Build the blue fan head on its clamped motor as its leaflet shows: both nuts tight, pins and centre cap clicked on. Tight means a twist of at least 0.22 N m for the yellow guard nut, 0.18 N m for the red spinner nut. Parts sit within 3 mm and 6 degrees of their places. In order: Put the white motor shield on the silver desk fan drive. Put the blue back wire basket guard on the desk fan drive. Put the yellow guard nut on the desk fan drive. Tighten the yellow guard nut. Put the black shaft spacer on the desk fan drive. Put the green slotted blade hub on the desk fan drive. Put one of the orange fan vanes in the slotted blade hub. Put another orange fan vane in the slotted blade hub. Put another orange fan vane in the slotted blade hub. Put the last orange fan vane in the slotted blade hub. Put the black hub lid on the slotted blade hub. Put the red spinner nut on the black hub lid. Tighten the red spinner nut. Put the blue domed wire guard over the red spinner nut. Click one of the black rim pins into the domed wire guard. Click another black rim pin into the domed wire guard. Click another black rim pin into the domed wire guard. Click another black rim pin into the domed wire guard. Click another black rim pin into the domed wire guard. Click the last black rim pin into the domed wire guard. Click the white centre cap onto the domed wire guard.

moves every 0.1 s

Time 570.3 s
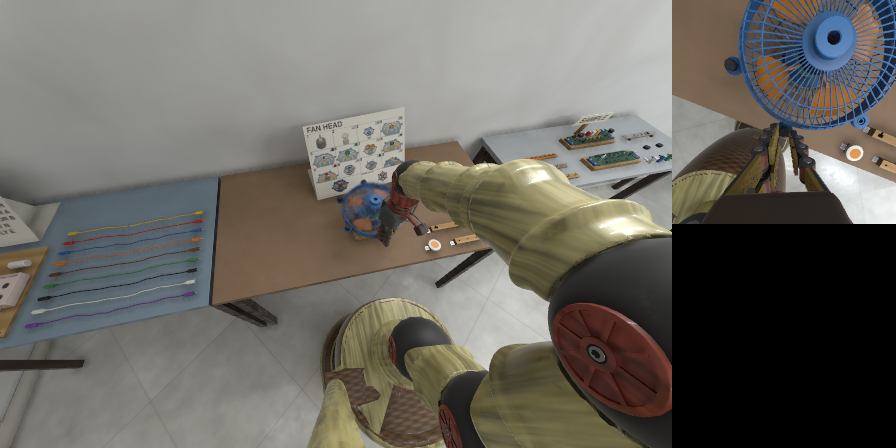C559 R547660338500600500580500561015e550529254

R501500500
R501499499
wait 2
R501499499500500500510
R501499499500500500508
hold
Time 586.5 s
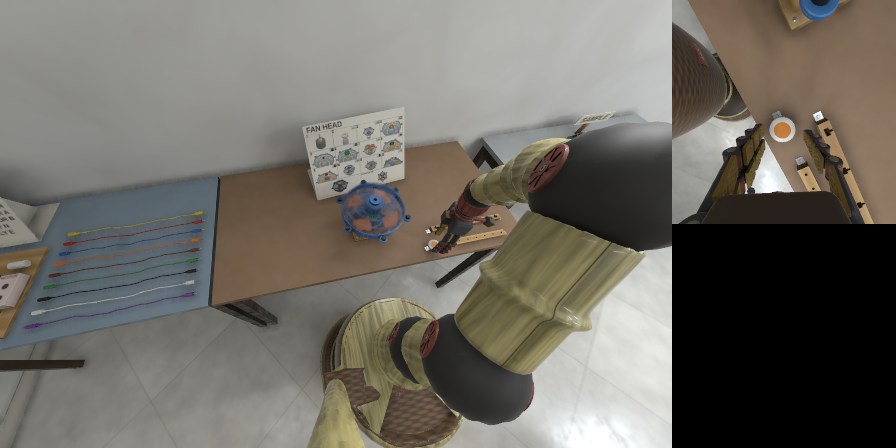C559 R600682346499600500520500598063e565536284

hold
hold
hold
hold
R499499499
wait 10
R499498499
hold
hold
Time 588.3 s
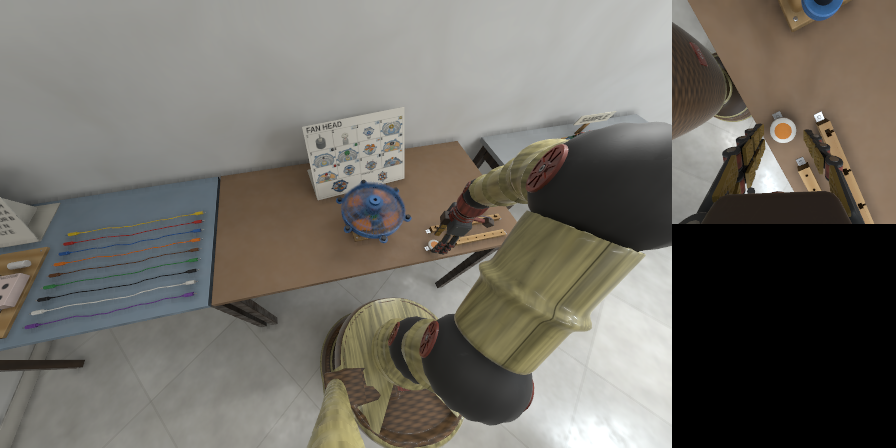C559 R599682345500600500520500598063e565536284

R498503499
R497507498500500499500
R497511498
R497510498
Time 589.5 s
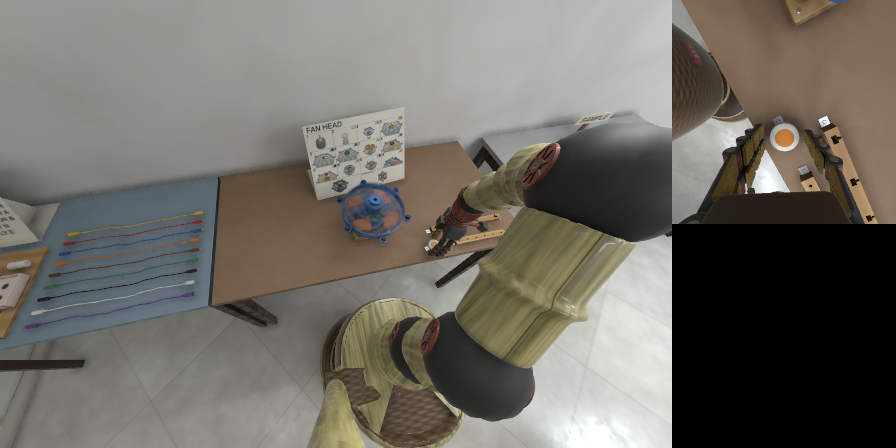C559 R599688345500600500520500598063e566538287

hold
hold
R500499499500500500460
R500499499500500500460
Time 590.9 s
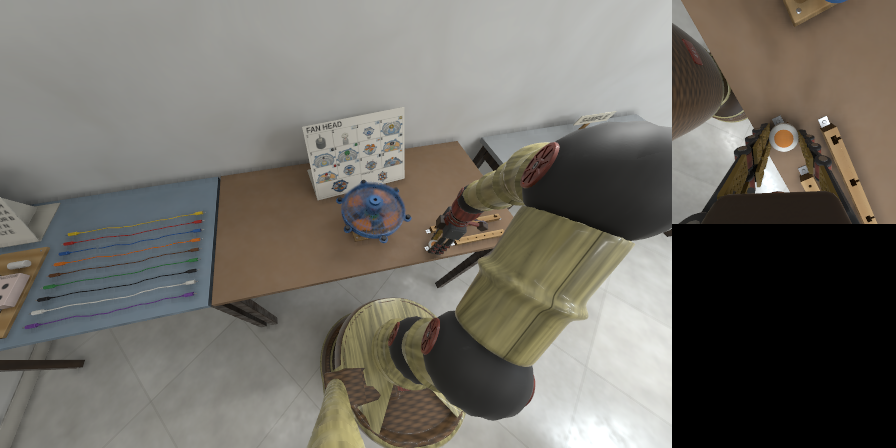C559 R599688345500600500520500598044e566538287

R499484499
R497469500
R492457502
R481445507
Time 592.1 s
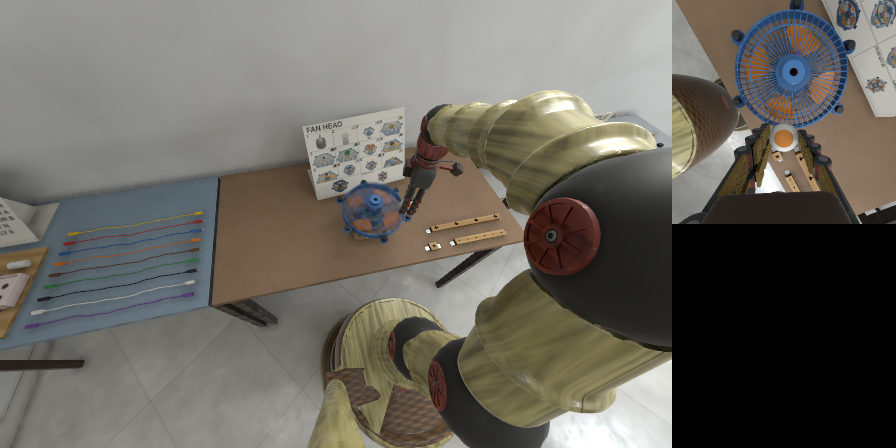C559 R560641362502600500520500598044e551528267

R444485522
R455495517
R467502512
R481508507
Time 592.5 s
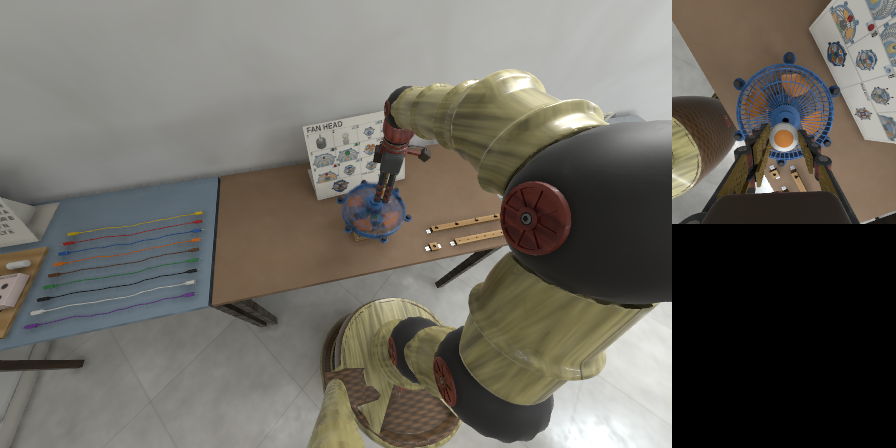C559 R542639369501600500520500598044e549528273

R492511503
R499510500
R501506499
R501502499
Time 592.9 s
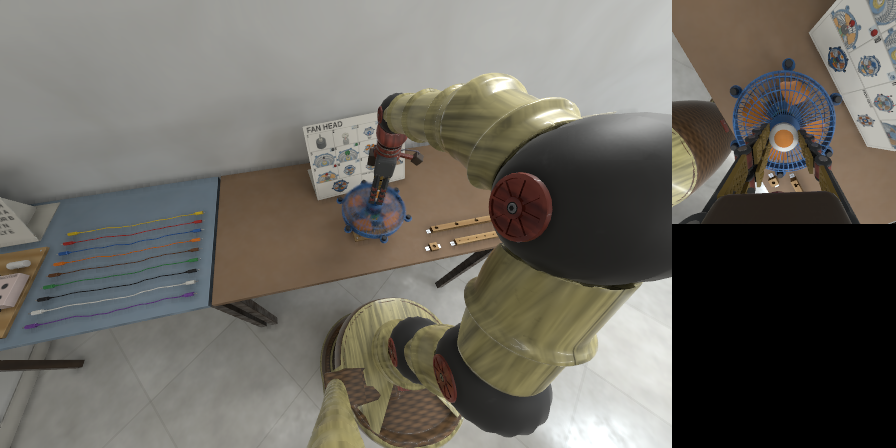C559 R539643370500600500520500598044e548529275

hold
hold
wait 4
R502498500
hold
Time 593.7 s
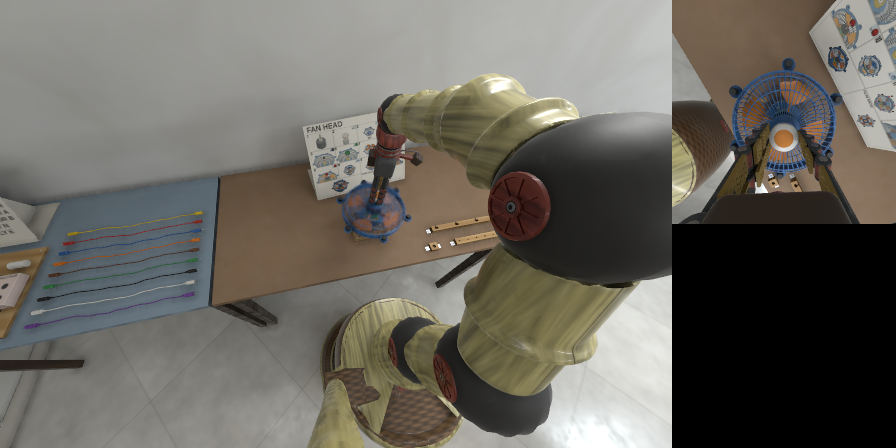C559 R539643370500600500519500598044e548529276

hold
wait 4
R501500499
R501501499
R502502499
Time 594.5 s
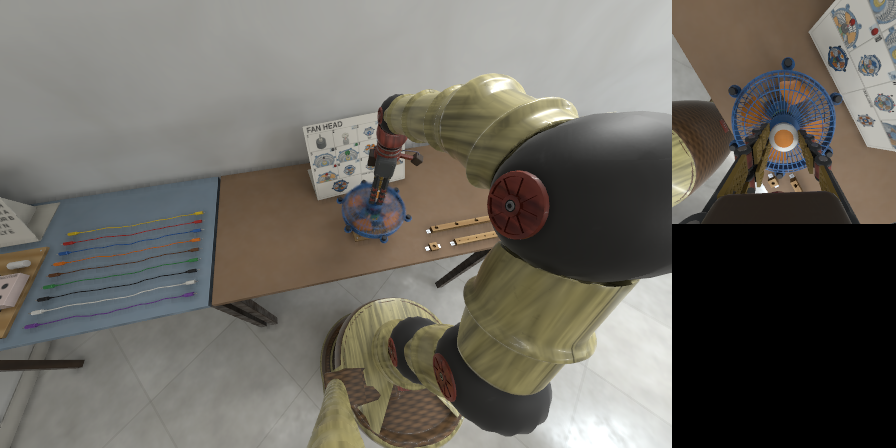C559 R539643370500600500519500598044e548529276

R502503499
R501504499
R500504499
R501503499
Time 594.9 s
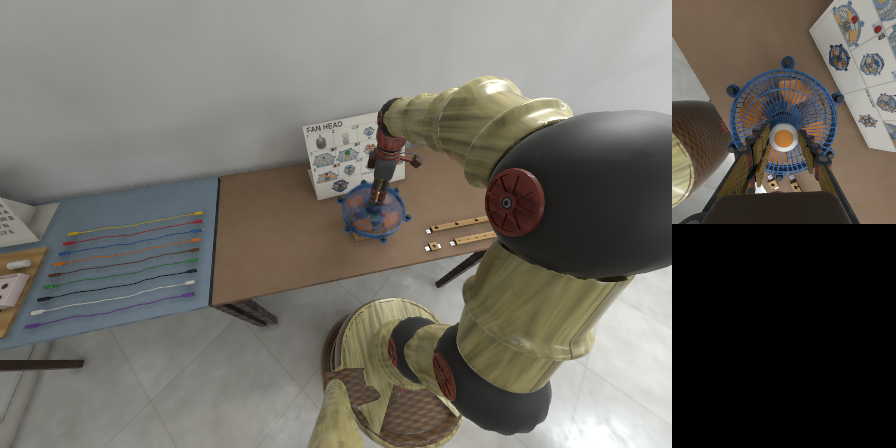C559 R540645370500600500520500598044e548529277

R501503499
R501504499
R501504499
R501504499
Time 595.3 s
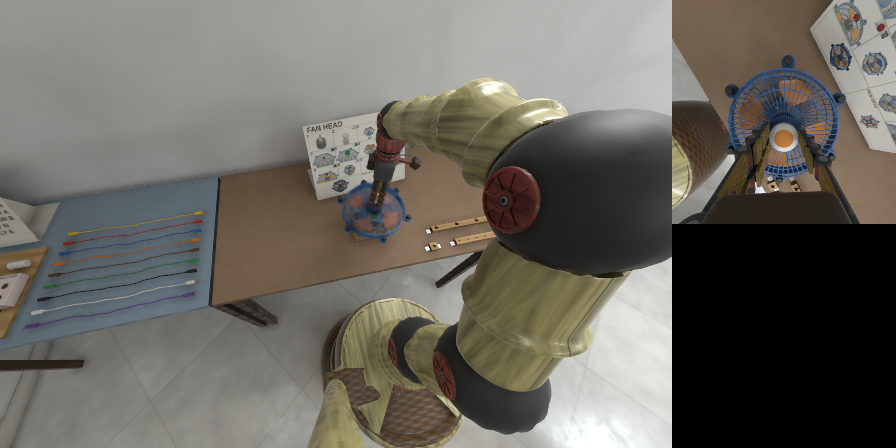C559 R540647370500600500520500598044e548529277

R501506499
R501507499
hold
hold
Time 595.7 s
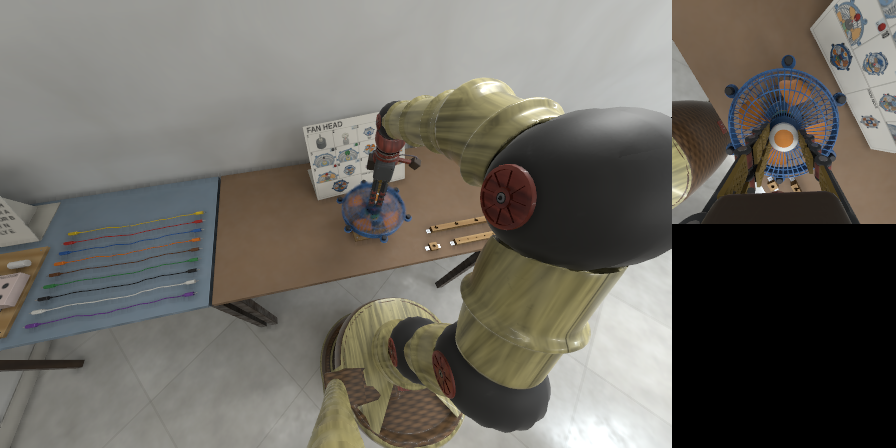C559 R539647371501600500519500598044e548529279

R502504499
R502502499
R502500499
hold
R502499499
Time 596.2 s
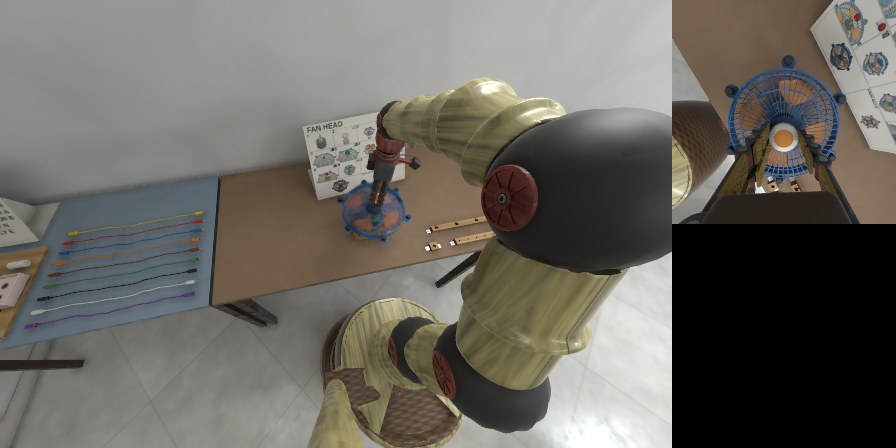C559 R540647370500600500519500598044e548529278

hold
hold
hold
R502499499500500500515
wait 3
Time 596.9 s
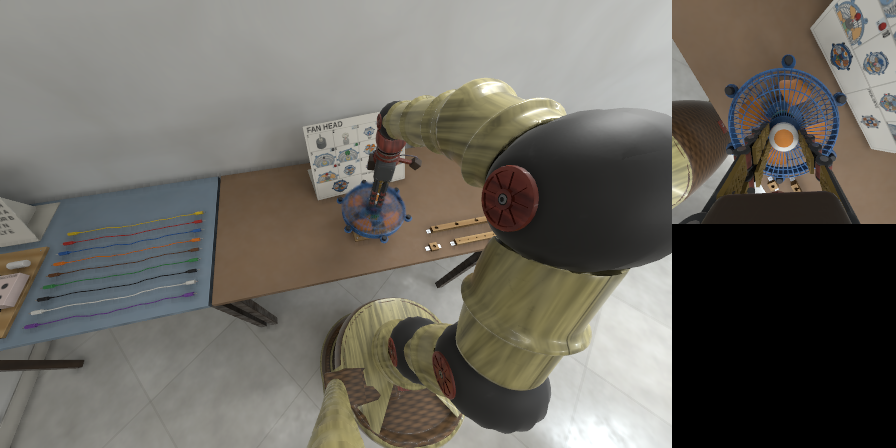C559 R540647370501600500519500598048e548529278

hold
R500498499
hold
hold
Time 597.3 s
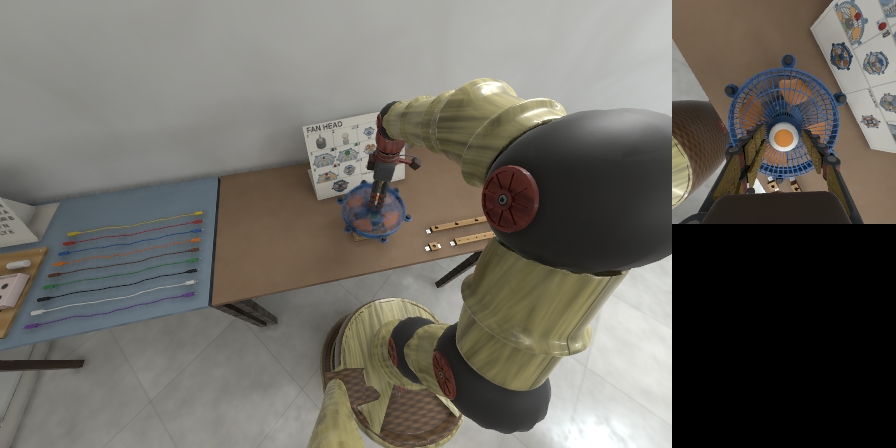C559 R540647370501600500519500598059e548529277

hold
R501493499
R501486499500500501531
R501473498
R502464495500500500500
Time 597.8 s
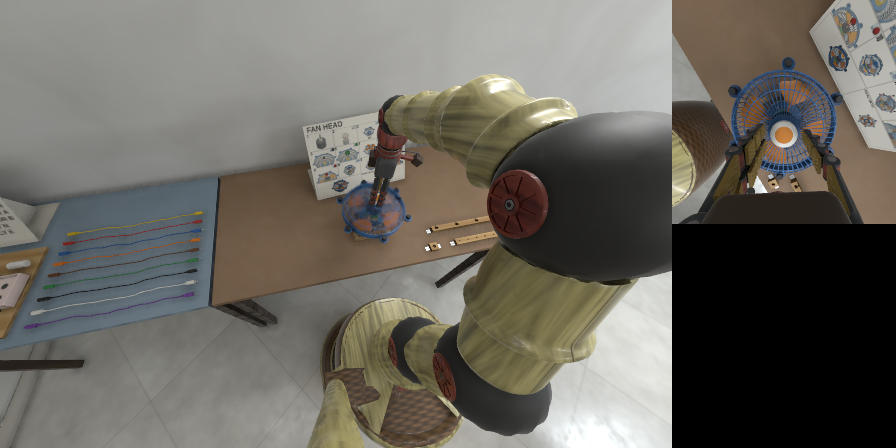C559 R540642370500600500520500598059e548529275

R504458487
R505459478
R508467468
R509475463
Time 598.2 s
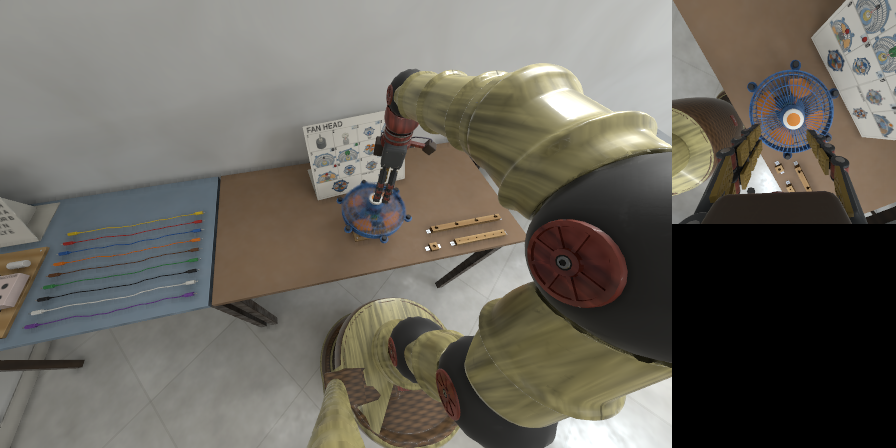C559 R541627362500600501520499598077e550526262

R508485465
R506490472
R505495480
R504496486
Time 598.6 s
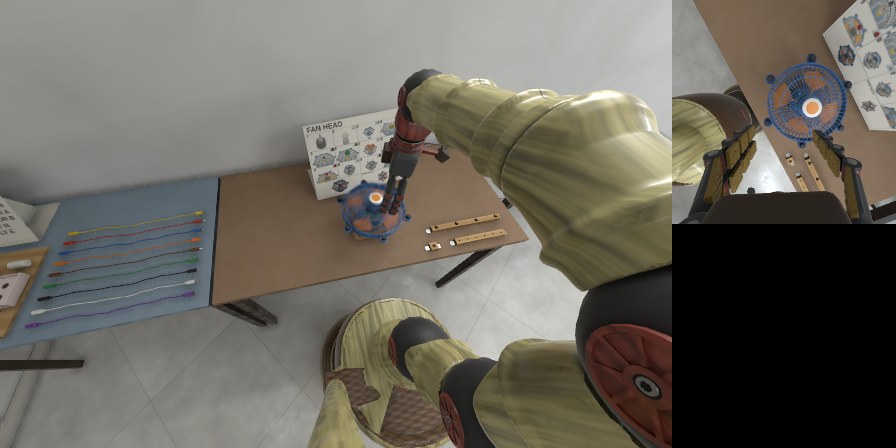C559 R544623351500600501520499598090e550526251

R503497490
R503497493
hold
hold
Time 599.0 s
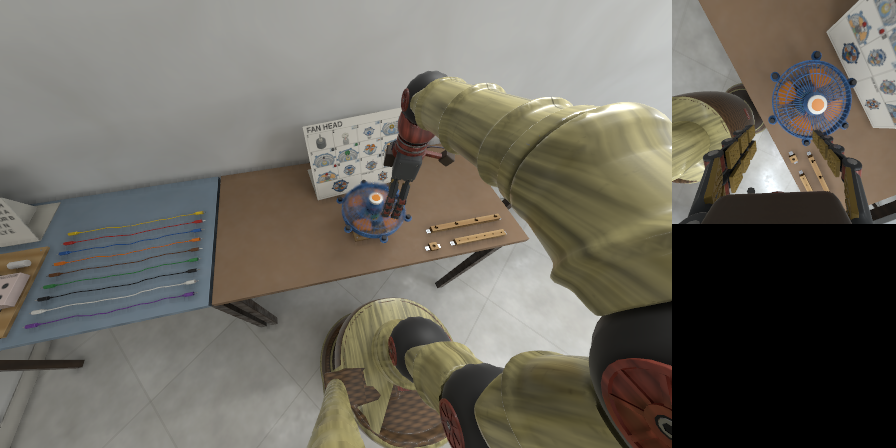C559 R544622349500600500520500598090e551526248

hold
hold
hold
hold
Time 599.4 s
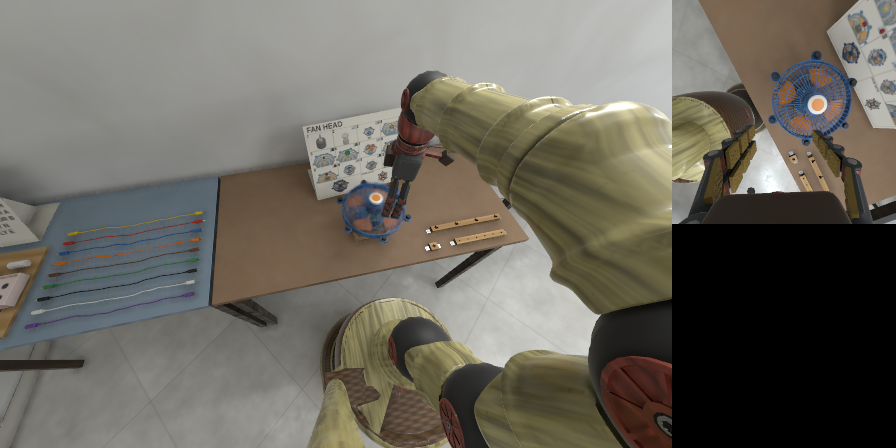C559 R544622349500600500520500598090e551526248

hold
hold
hold
hold
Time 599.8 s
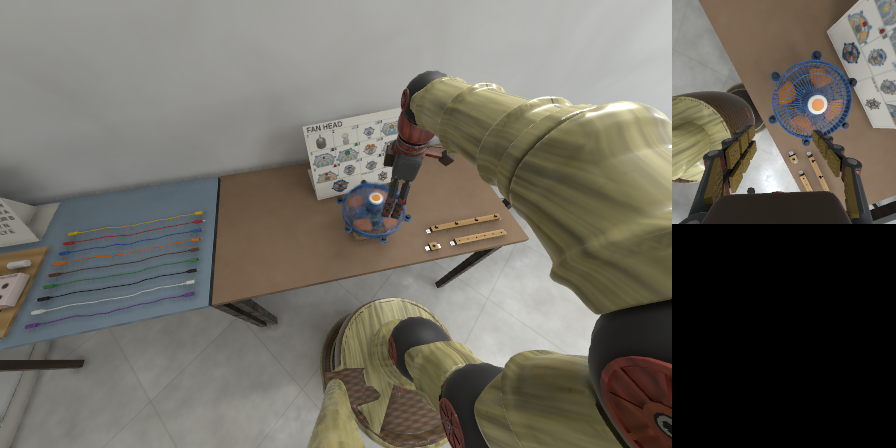C559 R544622349500600500520500598090e551526248

done
